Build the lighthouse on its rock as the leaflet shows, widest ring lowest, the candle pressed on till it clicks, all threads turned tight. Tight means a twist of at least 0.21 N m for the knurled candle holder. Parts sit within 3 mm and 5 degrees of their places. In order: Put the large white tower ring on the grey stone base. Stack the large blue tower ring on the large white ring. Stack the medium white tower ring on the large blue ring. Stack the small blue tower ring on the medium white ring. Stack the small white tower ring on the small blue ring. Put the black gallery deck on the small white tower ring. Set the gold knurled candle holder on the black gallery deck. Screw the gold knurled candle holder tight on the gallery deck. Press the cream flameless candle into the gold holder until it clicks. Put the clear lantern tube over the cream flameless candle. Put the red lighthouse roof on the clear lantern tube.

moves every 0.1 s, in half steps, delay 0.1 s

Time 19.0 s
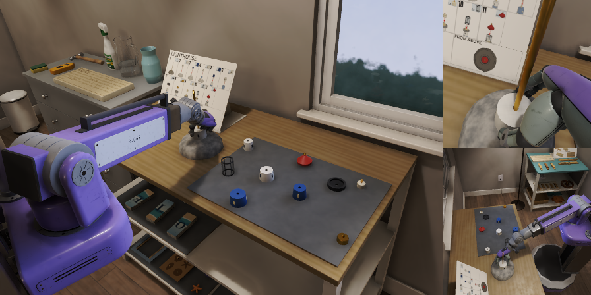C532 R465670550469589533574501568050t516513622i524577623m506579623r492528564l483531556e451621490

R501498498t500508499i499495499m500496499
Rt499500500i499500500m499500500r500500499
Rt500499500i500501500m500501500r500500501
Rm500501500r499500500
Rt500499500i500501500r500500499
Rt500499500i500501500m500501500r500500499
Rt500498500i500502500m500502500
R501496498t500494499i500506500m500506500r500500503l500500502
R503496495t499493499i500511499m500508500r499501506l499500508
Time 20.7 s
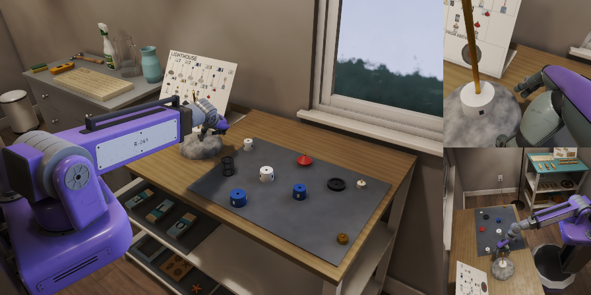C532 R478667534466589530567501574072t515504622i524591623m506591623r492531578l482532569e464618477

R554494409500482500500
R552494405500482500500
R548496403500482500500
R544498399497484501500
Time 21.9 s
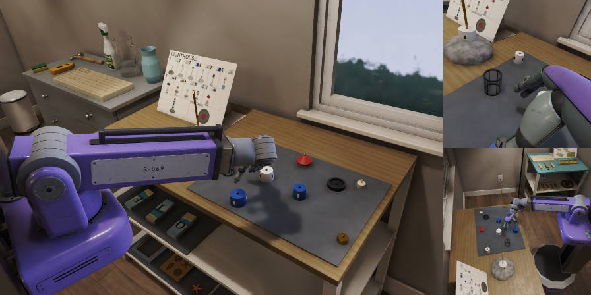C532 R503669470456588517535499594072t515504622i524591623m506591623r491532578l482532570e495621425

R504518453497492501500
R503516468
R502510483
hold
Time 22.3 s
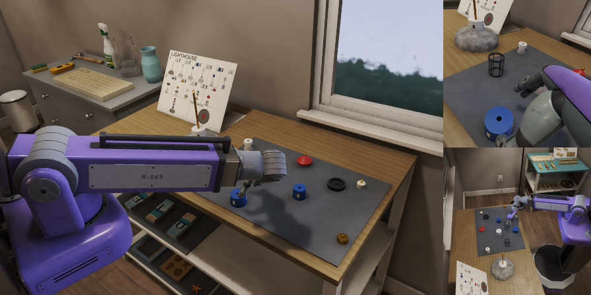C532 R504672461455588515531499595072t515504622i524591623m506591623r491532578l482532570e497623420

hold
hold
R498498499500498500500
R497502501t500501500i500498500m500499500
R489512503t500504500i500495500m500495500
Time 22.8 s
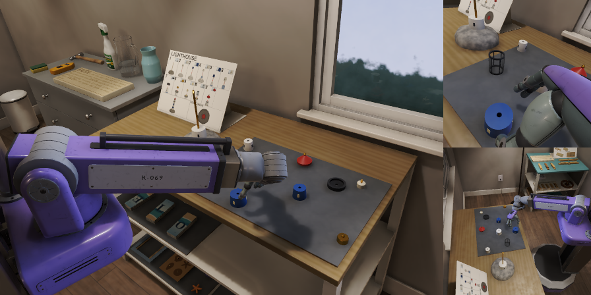C532 R504672460455588514531500595072t515504622i524591623m506591623r491532578l482532570e497623420

R479524505i500495500
R474536507t500504500m500495500
R477542506t500503500
R487534504t500503500i500497500r500500499
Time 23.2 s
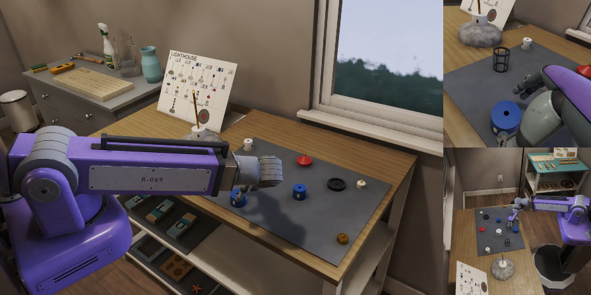C532 R500678462455588514530500595063t515508622i524585623m506586623r491532578l482532570e493629421

R495520502t500499500i500500501
R498510499t500499500
Rt499500500i500501500
Rt500501500
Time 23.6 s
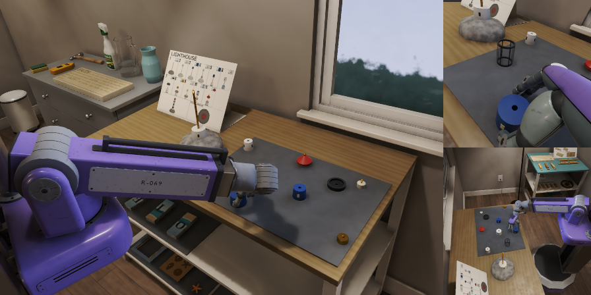C532 R498683462455588514530500595062t515509622i524585623m506585623r491532578l482532570e493631421

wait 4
R500500500
hold
R500498500
hold
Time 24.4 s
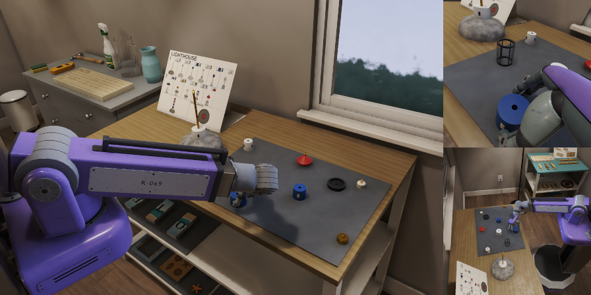C532 R499683462455588514530500595060t515510622i524585623m506585623r491532578l482532570e493631422

hold
Rt500502500i500496500m500496500
Rt500504500i500495500m500495500
Ri500495500m500495500
Rt500504500i500495500m500495500
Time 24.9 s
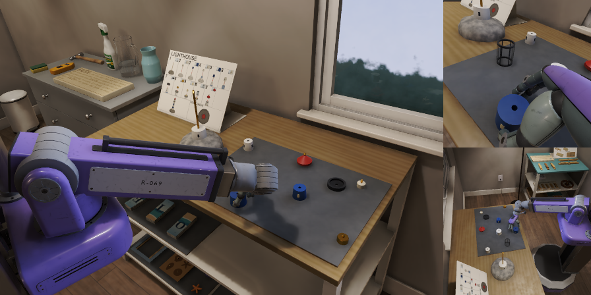C532 R499683462455588514530500595056t515511622i524582623m506582623r491532578l482532570e493631422

Ri500495500m500495500
Ri500495500m500495500
Rt500498500i500495500m500499500
Ri500495500
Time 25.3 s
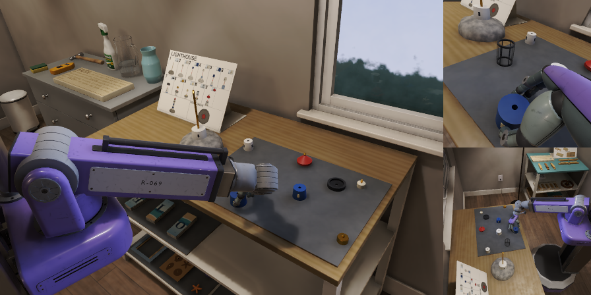C532 R499683462455588514530500595048t515513622i524575623m506577623r491532578l482532570e493631422

Rt500505500i499499500m500497499
Rt500512499i499498500m500494499r500499496l501500498
Rt501517497i499496499m500492498l501499496
Ri500494499r500499496l502499496
Rt500515497i500492499m500491498r500499496l502499496
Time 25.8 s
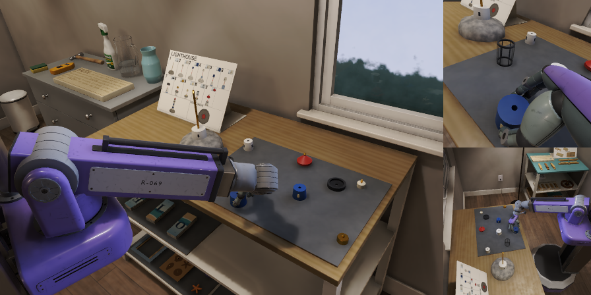C532 R499683462455588514530500595046t516515622i524575623m506576623r492531576l482532568e493631422

Rr500499496l502500496
Rr500499496l501499496
Rr500499496l501499496
Rr500499496l500500497
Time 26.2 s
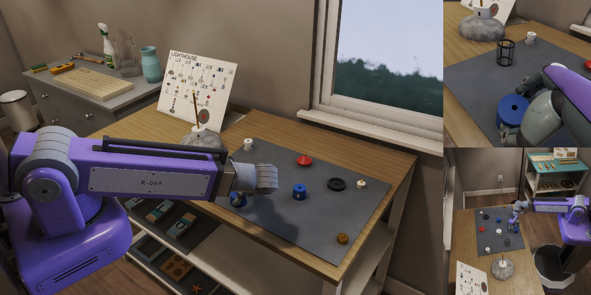C532 R499683462455588514530500595045t515515622i524575623m506576623r492530572l484530562e493631422

R499492506
R501478516500502500500r500499496l500500498
R503462538500504500500
R504450561500508500500r500500496l500501498
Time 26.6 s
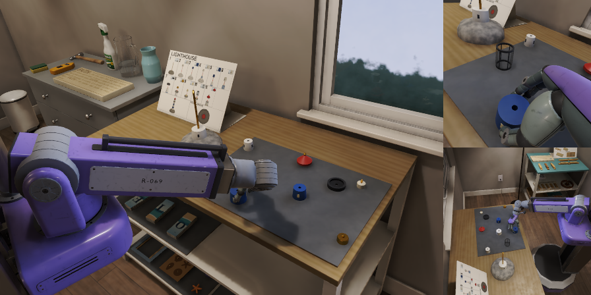C532 R499680465455588514531500595045t515515622i524575623m506576623r492529568l483530559e493630423

R504444579500510500500
R502440587500512500500
R498436587502514501500t501515497i499493499r500500497
R495434588503516499500
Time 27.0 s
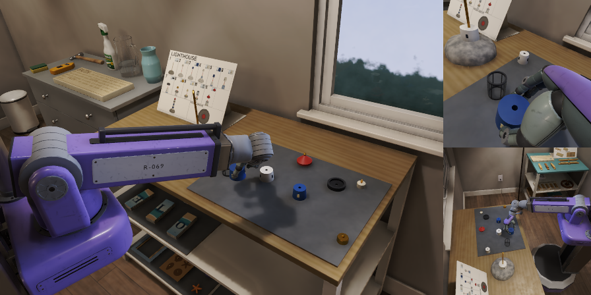C532 R500668482456588517538501592045t515515622i524575623m506576623r492529565l483531557e492620435

R491432586503516499500
R485428585502516501500
R481428580502516501500
R477426578503516499500
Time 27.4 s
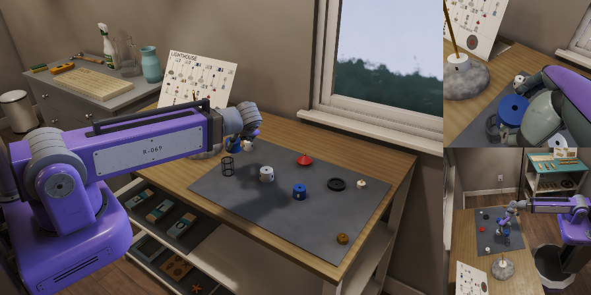C532 R497653501459588522548501588045t515515622i524575623m506576623r492529564l483531556e487609449

R474426576503516499500
R468426574502516501500
R462426573502518501500
R457428570503518499500
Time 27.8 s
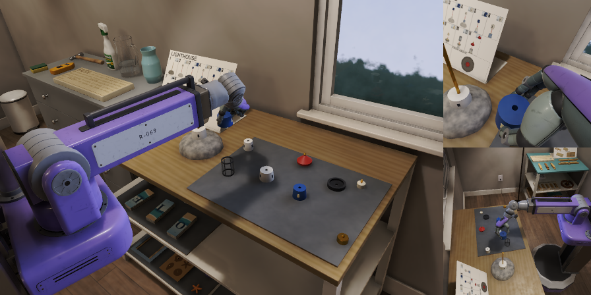C532 R491636519462589527560501580045t515515622i524575623m506576623r492529564l483531556e477593464

R451430569503518499500
R448436565502518501500
R449444559502516501500
R454458550502514501500
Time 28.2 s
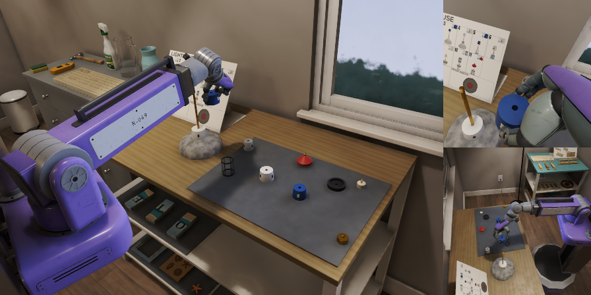C532 R481624532466589532569501573045t515515622i524575623m506576623r492529564l483531556e467585473

R461470540502510501500
R471480530502508501500
R483490516
hold
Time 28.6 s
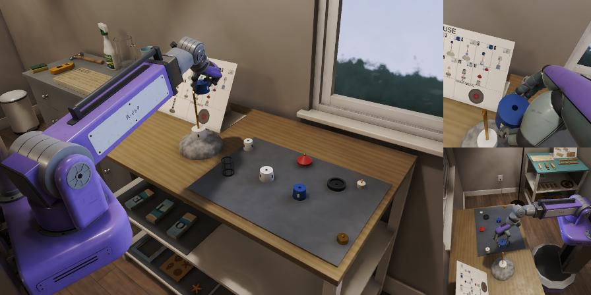C532 R474618541468588534574501567045t515515622i524575623m506576623r492529564l483531556e459580481

hold
hold
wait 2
Rt502515497
hold
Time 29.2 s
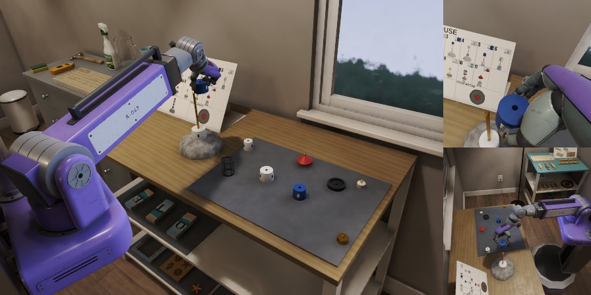C532 R473618541468588535574500568045t515515622i524575623m506576623r492529564l483531556e458580482

R500496496
hold
hold
R496498503
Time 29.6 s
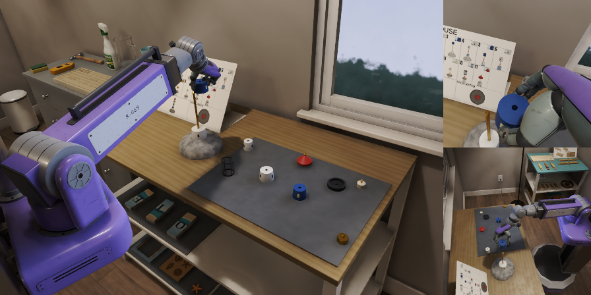C532 R473618541468588535574500568045t516515622i524575623m506576623r492529564l483531556e458580482

R491498509
R483498516499502497500
R477498522
R473500526
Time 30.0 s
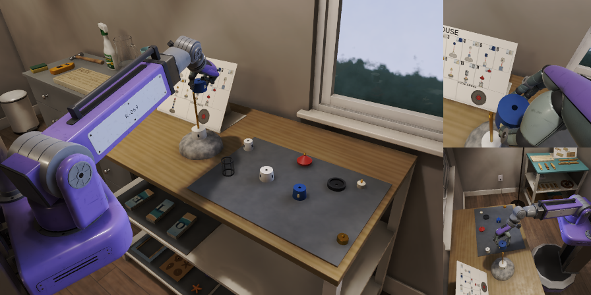C532 R471618544469589534574500567045t516515622i524575623m506576623r492529564l483531556e454579485

R474500525
R479502518501500498500
R487502511
R494504503
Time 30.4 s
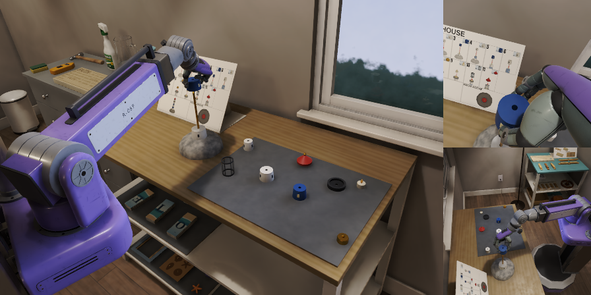C532 R466619549470589534574499567045t516515622i524575623m506576623r492529564l483531556e451580489

R498506499
R499508497
R501508498
R501508498
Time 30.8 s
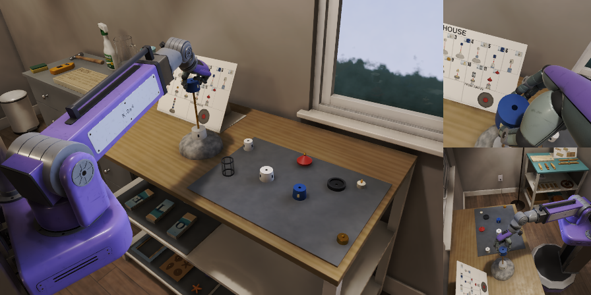C532 R465621550470589534574499567045t516515622i524575623m506576623r492529564l483531556e450582489

R501508498t500515497
hold
hold
hold
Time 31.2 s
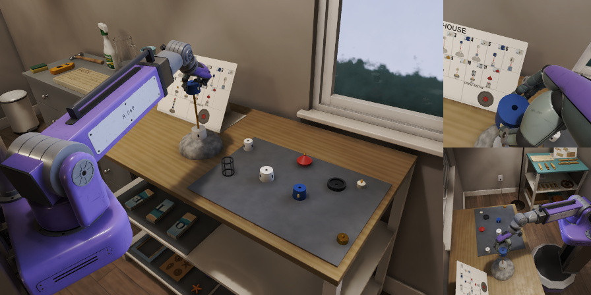C532 R465622550470589535574499567045t516515622i524575623m506576623r492529564l483531556e451583489

R500516496
R500538496
R501560498
R501572498498500499500
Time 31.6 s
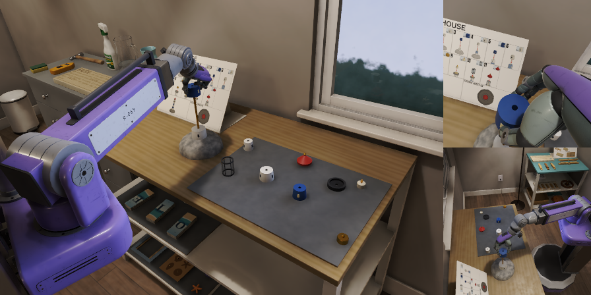C532 R465628550470589535574499567045t516515622i524575623m506576623r492529564l483531556e450589489

R501580498
R499580497500500500500
R500582496
R502578496
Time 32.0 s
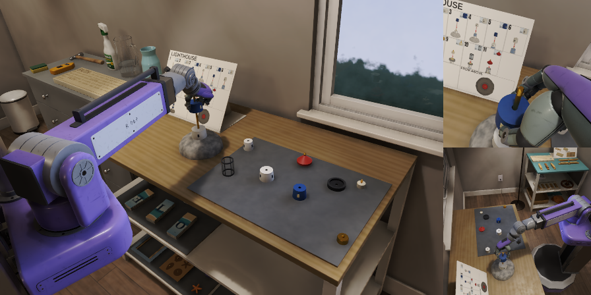C532 R465643550470589534574500567045t516515622i524575623m506576623r492529564l483531556e450600489

R501568498
R499554497
R499536497
R501520498
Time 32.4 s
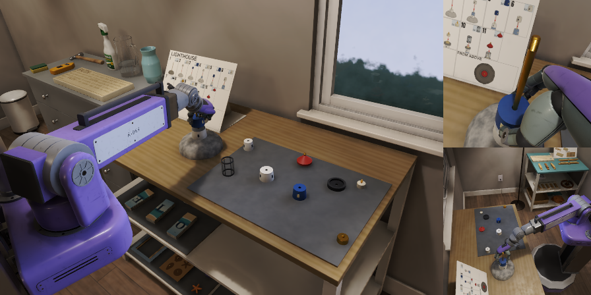C532 R465659550470589534574500567045t516515622i524575623m506576623r492529564l483531556e451613489

hold
hold
hold
Rt499511498i499495499m500493498
R499496497t500504500i500498500m500498500r500500499
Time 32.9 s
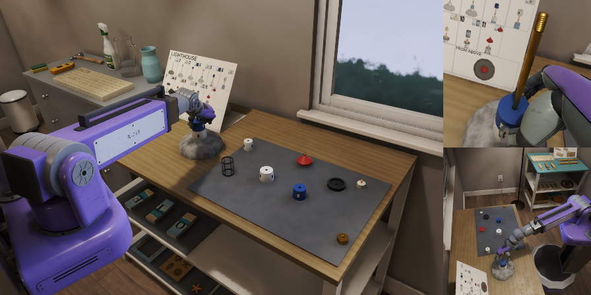C532 R465661550470589534574500567045t516515622i524575623m506576623r492529564l483531556e451614489

Rt500499500i500501500m500501500r500500499
Rr499500500
Rt500499500i500501500m500501500r499500500
Ri500501500m500501500r500500499
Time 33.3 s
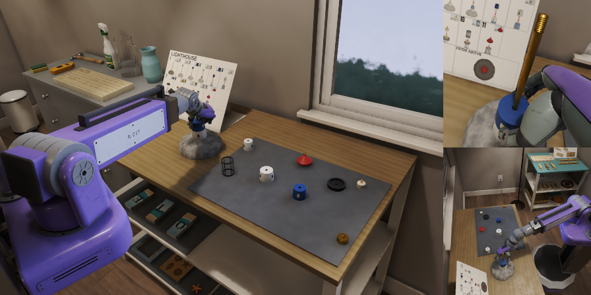C532 R465661550470589534574500567049t516513622i524576623m506578623r492529565l483531556e451614489

Rt500497500i500503500m500503500r501500500
hold
R502498496t500495500i500508500m500507500r500500503l500500502
R505496494t500494500i500509500m500508500l500499506
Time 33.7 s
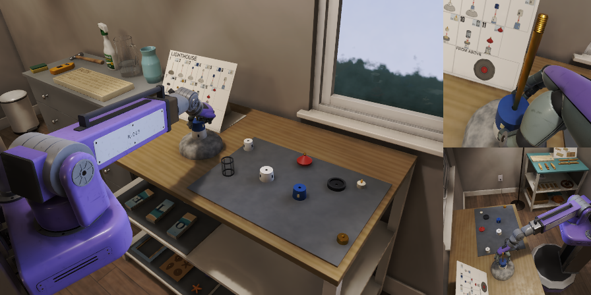C532 R465661550470589534574500567054t516511622i524579623m506580623r493529565l483531557e451614489

R512494486i500508500r499502509l499500510
R525494474t499498500l500500506
R543498457r499501504l500502508
R557502442r499501503l500502506
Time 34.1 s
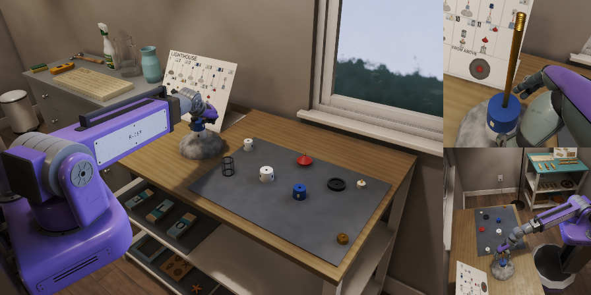C532 R471660544470589534574499567067t515506622i524588623m506588623r492530574l482531565e455613485

R571504429t500501500r500501503
R576504423r500501503l500501502
R577504421l500500502
R577504418500500500500
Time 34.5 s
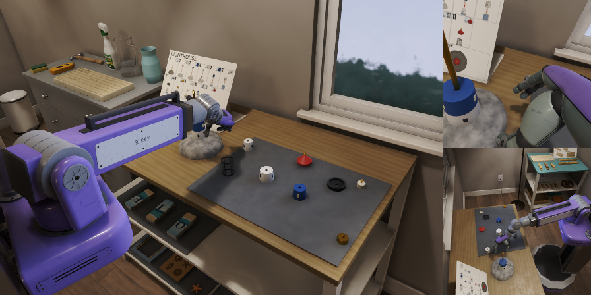C532 R484661531470589534574499567067t515506622i524588623m506588623r492531578l482532569e464614475

R577504418
R575504422
R576506420499500502500
R576510420
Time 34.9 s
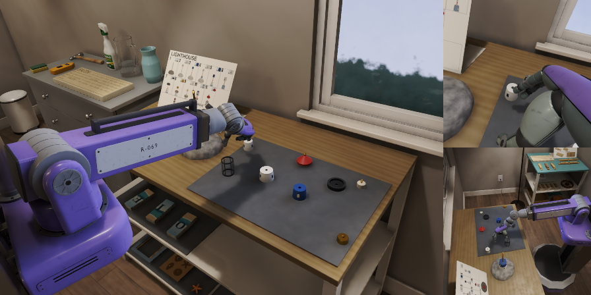C532 R500662514469589535574499567066t515507622i524588623m506588623r492532578l482532570e477615462

R576514420
R574518423
R572522427
R566524435500500500500
